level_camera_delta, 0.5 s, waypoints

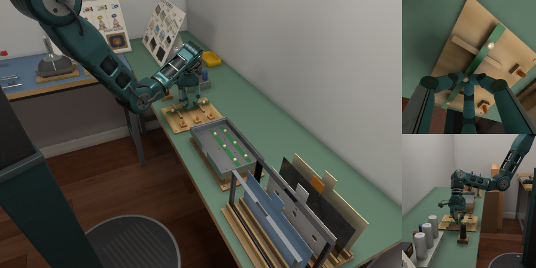R -55 615 924, 5 99 -12, 44 -13 -89, 7, tips 0 -20 153, 7 4 153, -6 4 153. Base. Camera 643, -1 64 77, 100 1 0

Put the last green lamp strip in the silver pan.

R515465454499533500493t500513494i487492491m515492490
